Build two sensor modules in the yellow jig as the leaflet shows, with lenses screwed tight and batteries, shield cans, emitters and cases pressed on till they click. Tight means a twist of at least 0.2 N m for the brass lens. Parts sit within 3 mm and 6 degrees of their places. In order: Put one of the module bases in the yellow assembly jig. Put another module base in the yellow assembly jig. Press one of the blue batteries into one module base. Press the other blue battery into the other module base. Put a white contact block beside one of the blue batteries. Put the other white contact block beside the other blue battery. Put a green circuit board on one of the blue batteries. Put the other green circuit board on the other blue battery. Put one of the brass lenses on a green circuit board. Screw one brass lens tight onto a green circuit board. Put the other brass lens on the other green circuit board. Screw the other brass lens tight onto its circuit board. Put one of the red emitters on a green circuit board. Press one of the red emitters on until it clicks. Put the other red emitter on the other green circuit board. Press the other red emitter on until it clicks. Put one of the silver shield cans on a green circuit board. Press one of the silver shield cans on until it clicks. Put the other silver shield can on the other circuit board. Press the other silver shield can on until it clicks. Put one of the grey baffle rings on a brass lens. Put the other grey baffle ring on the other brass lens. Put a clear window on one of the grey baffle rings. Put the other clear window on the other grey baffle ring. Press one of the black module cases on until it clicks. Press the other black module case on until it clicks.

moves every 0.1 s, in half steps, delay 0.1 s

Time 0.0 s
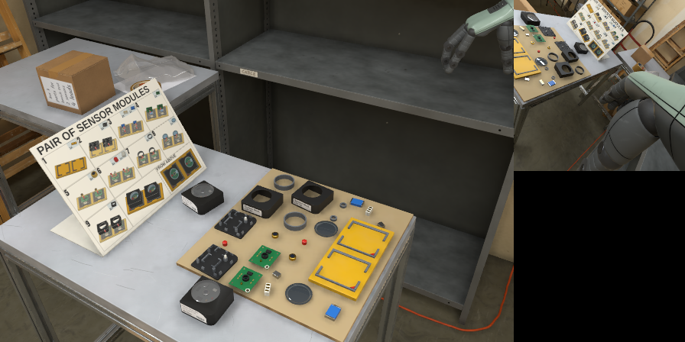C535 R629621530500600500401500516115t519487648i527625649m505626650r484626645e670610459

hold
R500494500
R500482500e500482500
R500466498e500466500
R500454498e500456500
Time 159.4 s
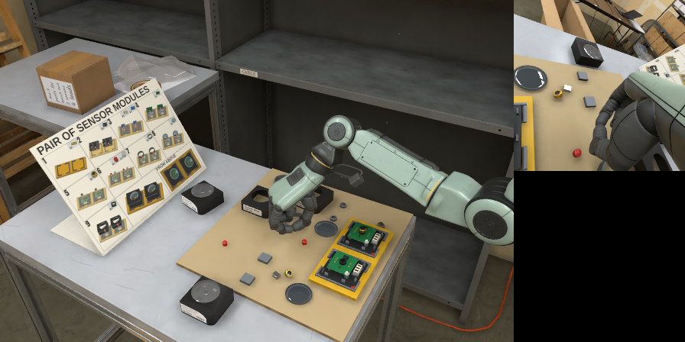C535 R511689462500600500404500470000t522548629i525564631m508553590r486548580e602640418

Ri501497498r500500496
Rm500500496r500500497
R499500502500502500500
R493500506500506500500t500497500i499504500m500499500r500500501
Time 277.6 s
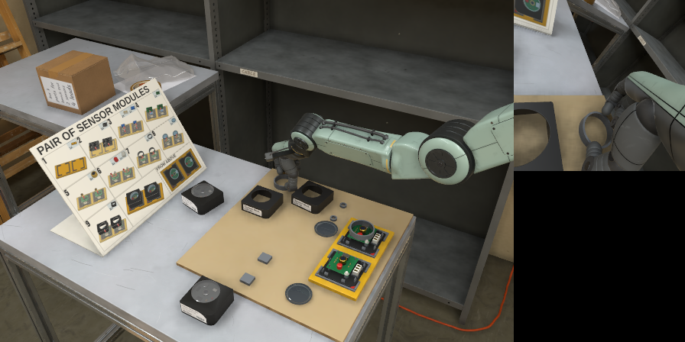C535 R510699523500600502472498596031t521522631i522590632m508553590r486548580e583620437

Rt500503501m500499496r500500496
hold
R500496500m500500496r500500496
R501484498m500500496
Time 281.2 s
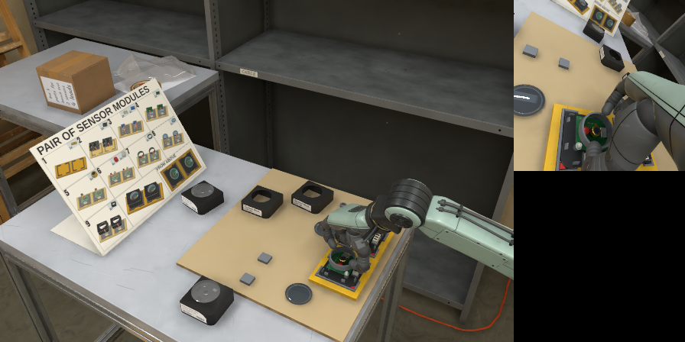C535 R539691441499600501447498585031t521522631i522590632m508554576r486552568e637652386

R500510500
hold
hold
R500500500t500505499i500496499
R500498500t500502500i500498500
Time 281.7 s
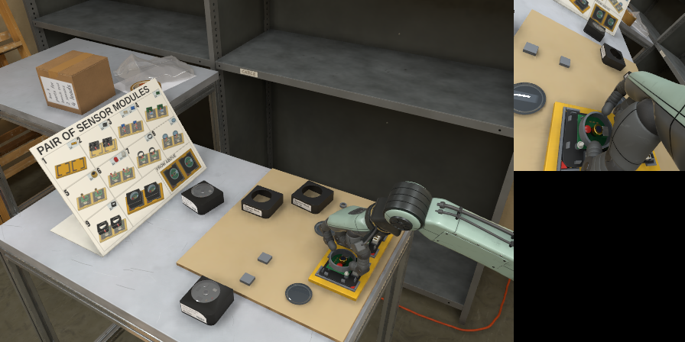C535 R539692441499600501447498585031t521522631i522590632m508554576r486552568e637652386

R500494500t500500501i500500501
R500492500t500499502i500501502
R500494500t499498502i499502502
R500494500t498496505i499504505m500499504r500499503
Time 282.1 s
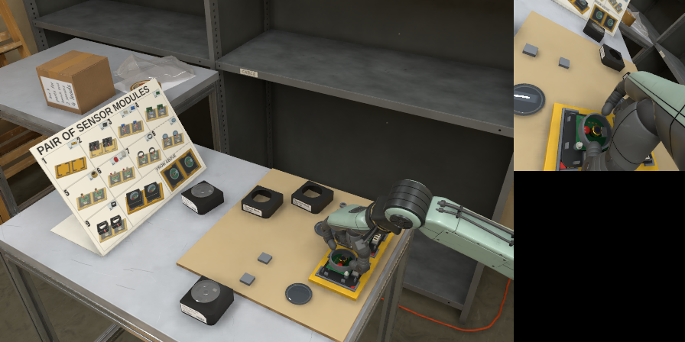C535 R539691441499600501447498585032t521521632i521591633m508554576r486552568e637652386

R500488500t497495509i498504509m500500507r500499506
R500482498t498496508i499505508m500500507r500499506
R498480499t498498505m500500507r500499507
R495480495t500499501m500499506r500499505
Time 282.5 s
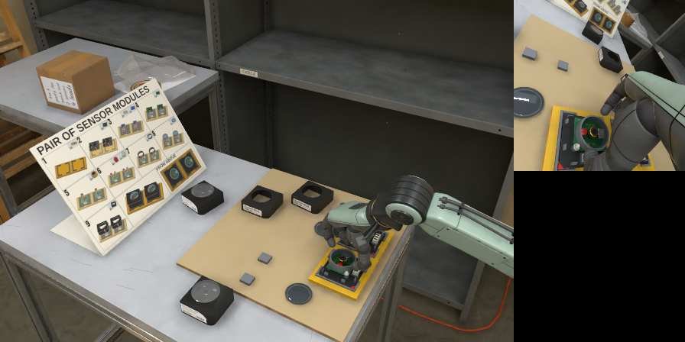C535 R539688441499600501447498585041t518516641i520597643m508554583r486550574e637652386

R480488486500498500500t501499500m500499505r500498505
R461498475
R439508461500498500500
R426516450500496500500
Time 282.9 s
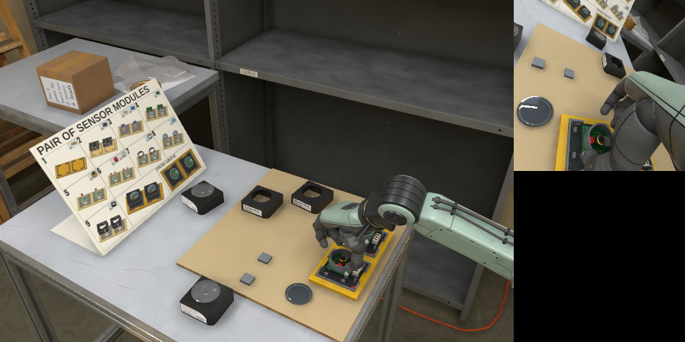C535 R530686435499600502446498584041t519515642i520598643m508552589r486548579e631651388

R424528449
R431536453500498500500
R449530467
R470520478499498502500
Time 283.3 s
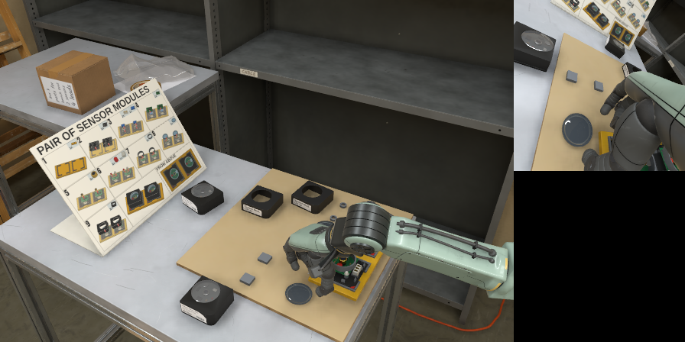C535 R516693426500600502445498583042t519515642i520598643m508552589r486548580e622650389

R487510491
hold
R500500502500500500500
R500500500
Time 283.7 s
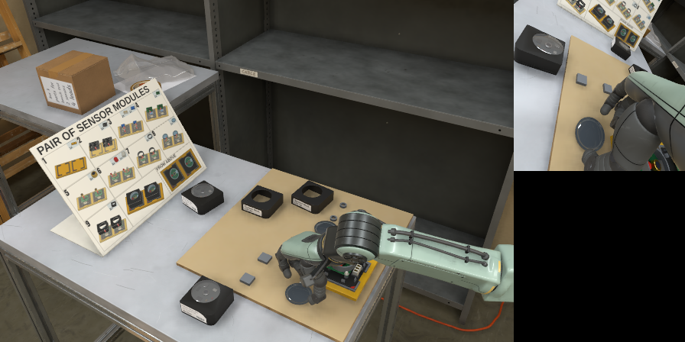C535 R514694424499600502444498583042t519515642i520598643m508552589r486548580e619650389

Rt501502497i500498497
R500502500t501504500i500497500
R502506500t501511499i501490499m500500497r500501498
R502512501t500502500i500498500m499500500r500501500
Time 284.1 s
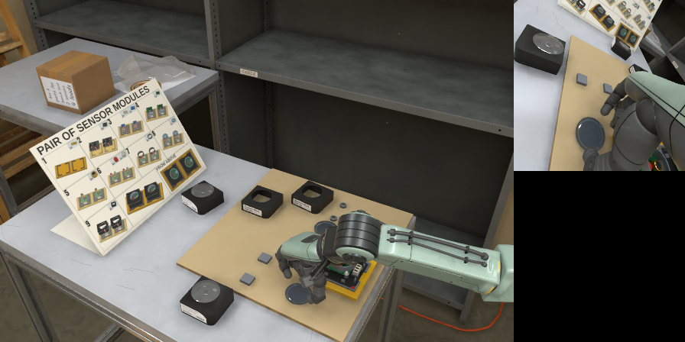C535 R513695424499600502444498583037t520517641i520595642m508552589r486548579e619650389

R500514500t500506498i501493498m500500498r500500498
R498514500t501510497i502490497m500500496r500500496
R500516500t501513497i502487497
R500516500t500492499i499509499m500500503r500500503
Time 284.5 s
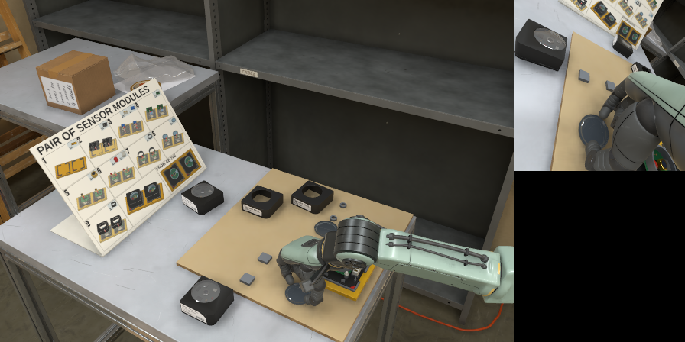C535 R513698425499600502444498583024t520526639i521585640m508553585r486549576e619650388

R502520500t500495500i499508500r500500504
Rt500499500i499504501m500500501r500500501
R500516500t500500501i499503503m500500496r500500496
Rt497497499i499505500m500500501r500500501
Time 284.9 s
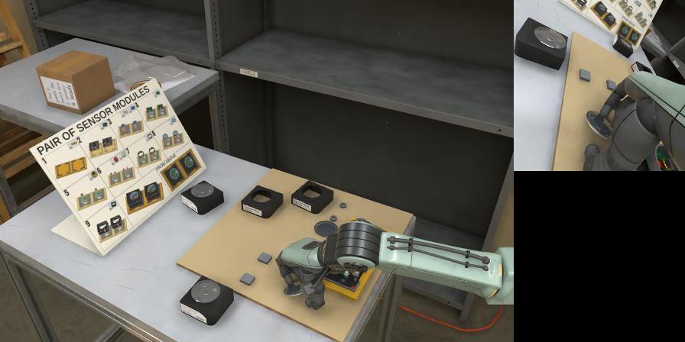C535 R513699425498600502444497583032t520520638i520591639m508552587r486549578e620650388

Rt498497499
Rt499496499i499505499m500500504
Rt502499496i500501500r500500501
Rt503503492
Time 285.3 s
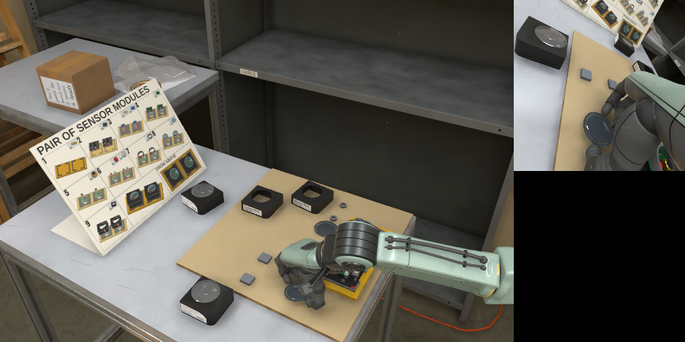C535 R513699424499600502444498583035t518520636i520596639m508552590r486549579e619650388

R504510499t504508493i500499501
R504510499t502504496
Rt501502499
R502512500
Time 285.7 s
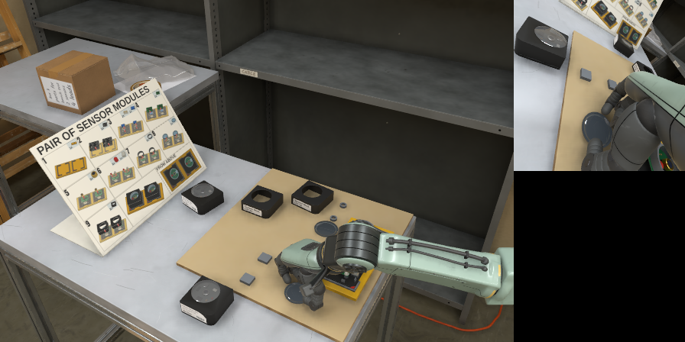C535 R513700425498600503444497583030t522525629i520596638m508552590r486549579e620650388

R504514499t500501500
hold
R504510499
R504504499
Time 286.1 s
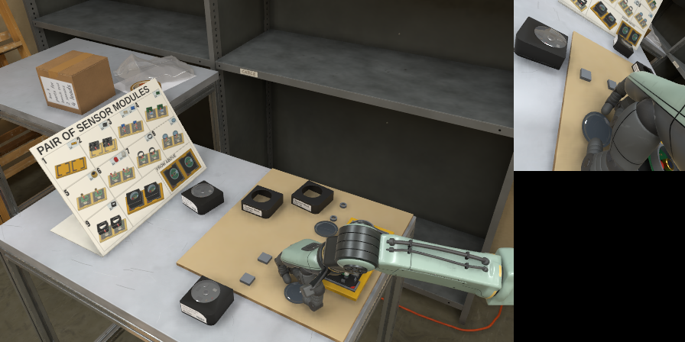C535 R513700425498600503444496583029t522526629i520595638m508552590r486549579e620650388

R504492499t499497502i500497500
R504470501t500500502i501493499m500500497r500500498
R507450504t500504501i502490498m500499496r500500496
R525448517t500506499i501492498
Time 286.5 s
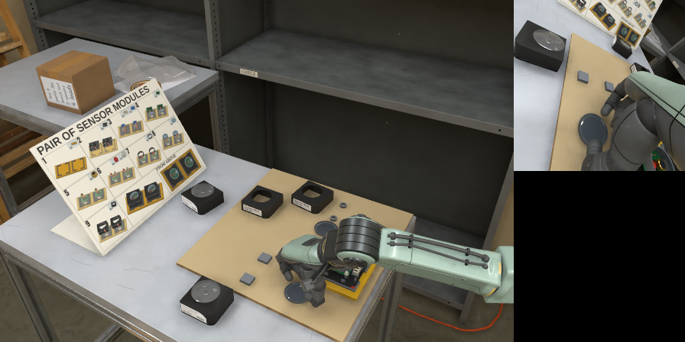C535 R514695425499600502444498583028t522525631i521591638m508552588r486549578e620650388

R544456530500502498500t500499498i500502495m500500502r500500502
R564470542t500498498i500502493
R574484550500504500500m500501503
R576496551t500501500i500498498
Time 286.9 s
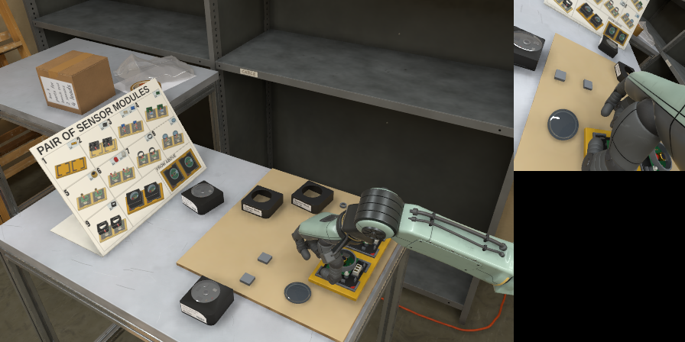C535 R527687434499600502446498584025t522526629i522588631m508552589r486549579e629651388

R569500545t500502500i500496500
R547502532500502500500i500497499m500500499
R527506518t501505499i501495498m500500496r500500497
R510510508501502498500t500499500i500499500m500500501r500500501
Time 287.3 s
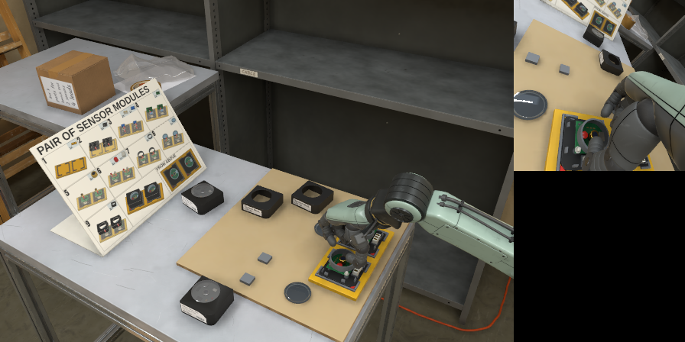C535 R538687440498600501447498585021t522528629i523584630m508553589r486549579e636652386

R502512501t500501500i500498500m500500501r500499500
R500508500t500499500i500501501m500500502r500500502
hold
Rt500499500
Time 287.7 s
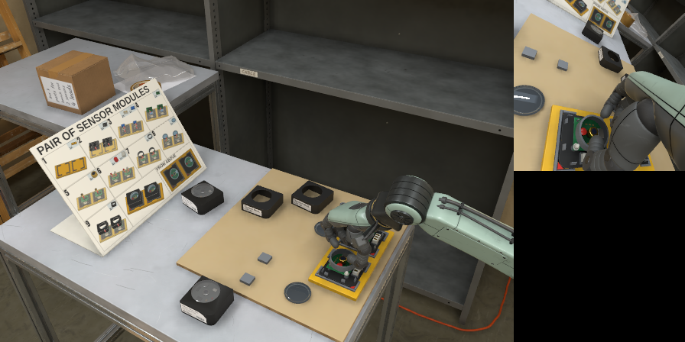C535 R539689441499600502447498585020t522529628i523583630m508552589r486549580e637652386

hold
R500498498t500498500i499503500
R498494499t500494500i499506500
R490490494t498491506i498509505
R473490484500498500500t498491509i498508509
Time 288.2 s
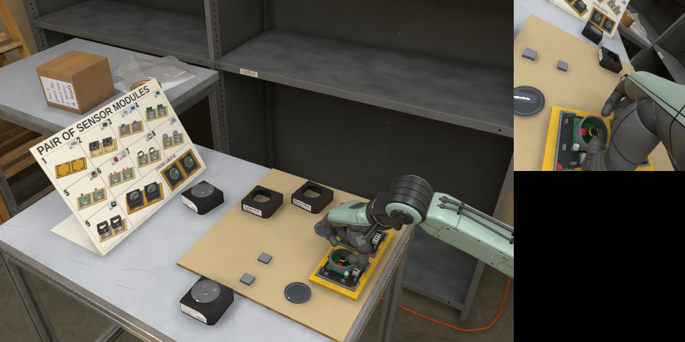C535 R538688441499600502447498585026t522525629i522588631m508552589r486549580e637652386

R457496474t496495507i498505507
R437506462500498500500
R425516452500496500500t498499501
R422524451
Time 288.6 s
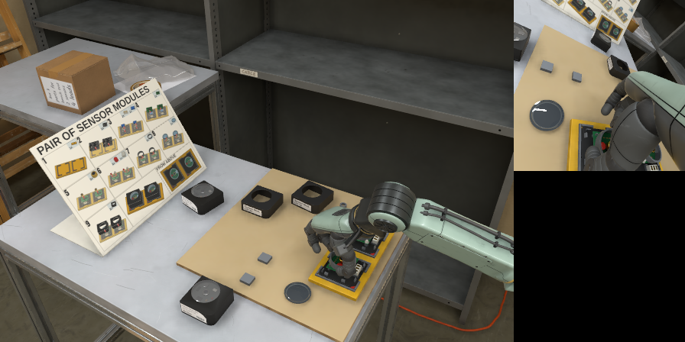C535 R527688434499600502446498584037t518518637i520595639m508552589r486549580e630651388

R431530455498498500500t502500500
R451526469498498500500t502500500
R471518482
R488508493
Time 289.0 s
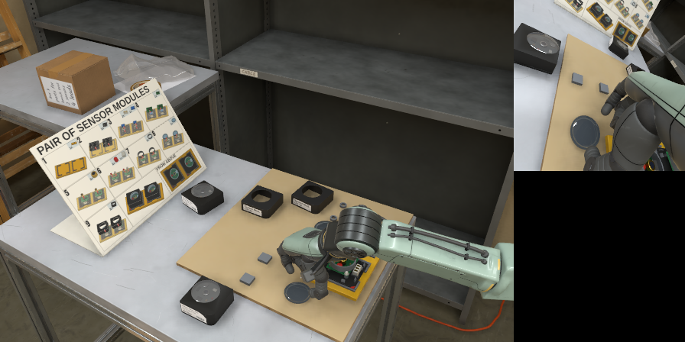C535 R514694426500600502445499583037t520518637i520595639m508552589r486549580e619650389

hold
hold
hold
hold
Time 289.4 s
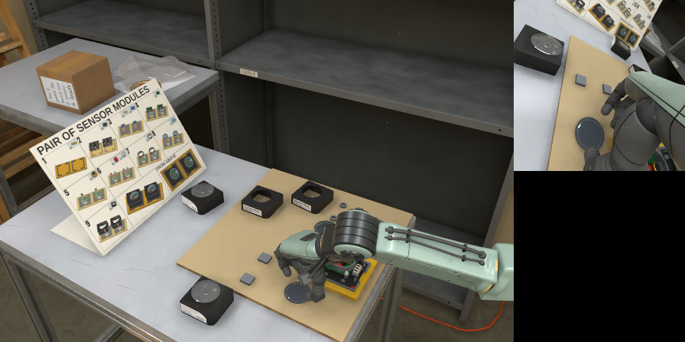C535 R513694425499600501445499583037t520518637i520595639m508552589r486549580e618650389

R500504500
R500508500
R500512500
R500514502
R500514502
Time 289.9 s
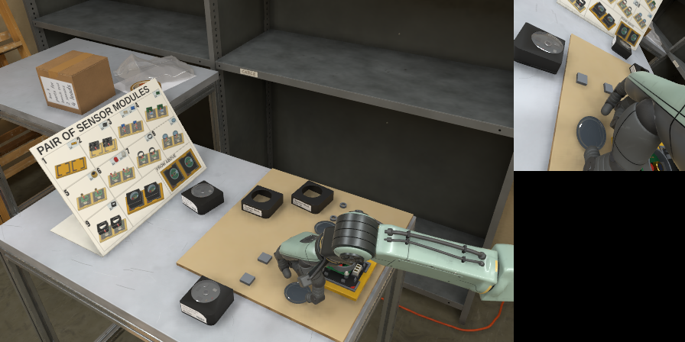C535 R513696425500600501445499583037t520518637i520595639m508552589r486549580e618650389

R500516500
R500516500
R500514500
hold
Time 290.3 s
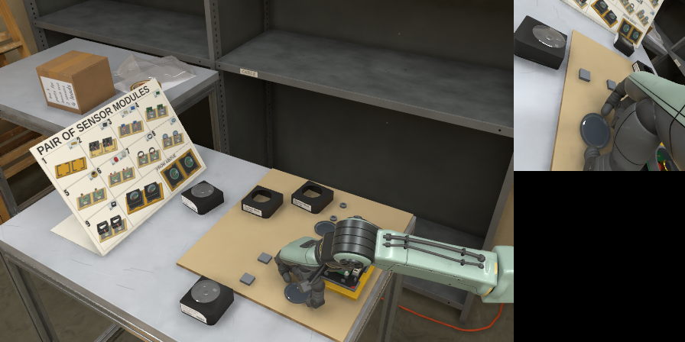C535 R513699425500600501445499583037t520517637i520595639m508552589r486549580e618650389

hold
R500508500
Rt501499501
Rt502501497i501499497
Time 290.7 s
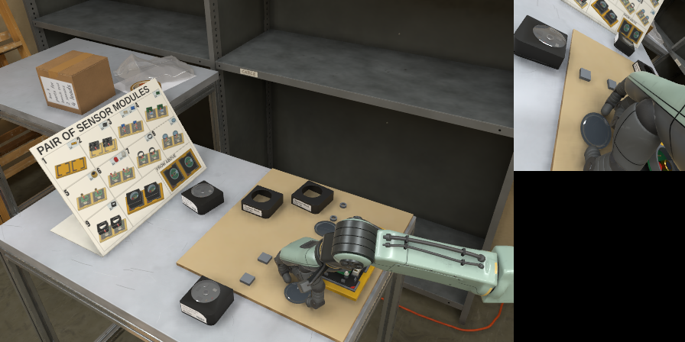C535 R513699425500600501445499583037t519518637i520595639m508552589r486549580e618650389

R500510500t503505492i502495492
Rt502508492i502492492
R498506500t501505495i501495495
Rt499500503i500500502
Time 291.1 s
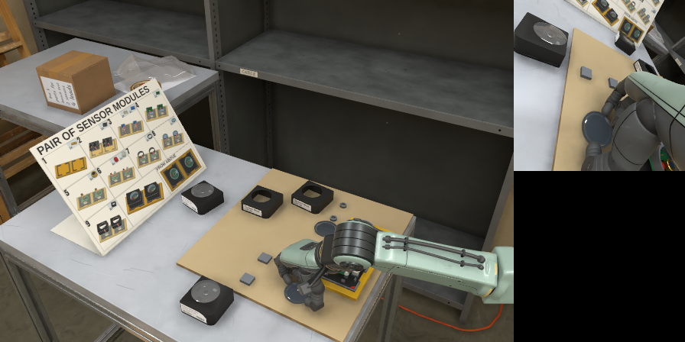C535 R513701425500600501445499583030t522522630i522590632m508552589r486549580e619650389

R500504502t499502503i500496502m500500497r500500497
R500506502t499501503i500497502m500500496r500500496
Rt499502501
R502508500t499503500m500500496r500500497
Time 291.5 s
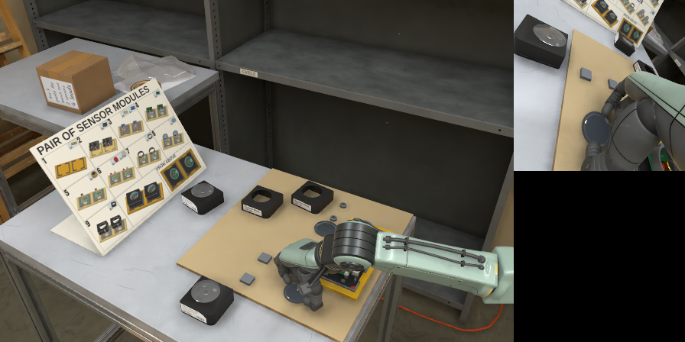C535 R513700425499600501445498583030t522522632i521590633m508553587r486549577e618650389

R502502500
R504490501
R512470507t500503499i501497498r500501498
R522452513
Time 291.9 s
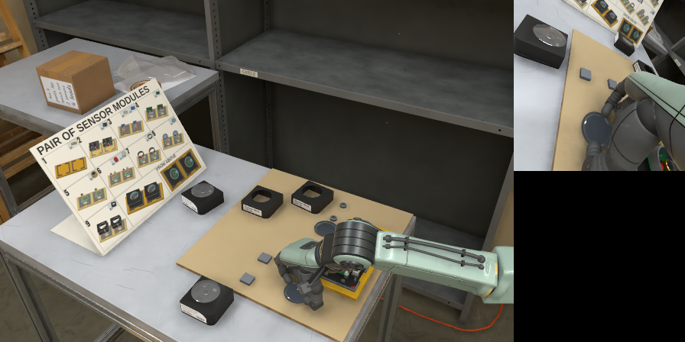C535 R514699426500600501445499583029t521523632i521590634m508553583r486549574e619650389

R543448526
R563454538500502500500i500497499
R575470548500504500500
R578486551
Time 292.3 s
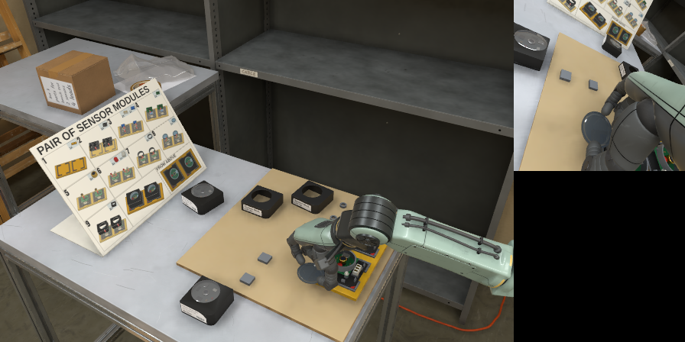C535 R522689431499600501445498584030t521522632i522590632m508553583r486550573e625651389

R568496543500502500500
R551502533
R529508520501502498500
R512510507
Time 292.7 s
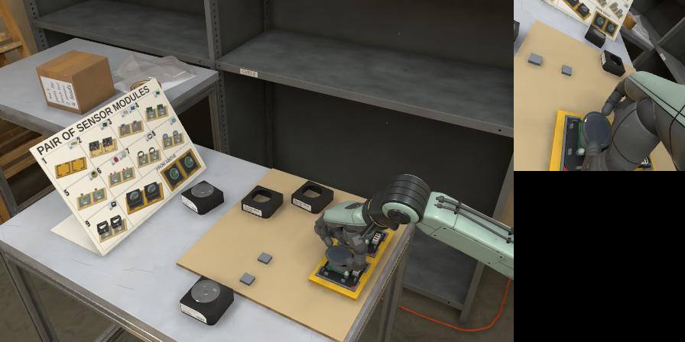C535 R537687440498600501446498584030t521522632i522590632m508553583r486550573e636652386

hold
hold
hold
R500502502
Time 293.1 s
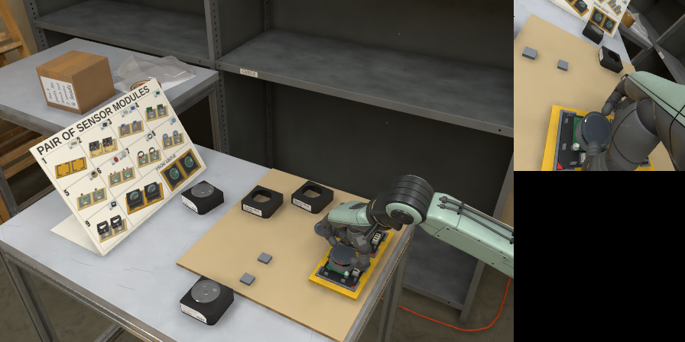C535 R539688441499600501447498585030t521522632i522590632m508553583r486550573e637652386

R500504502
R500506502
R500510500
R500510500
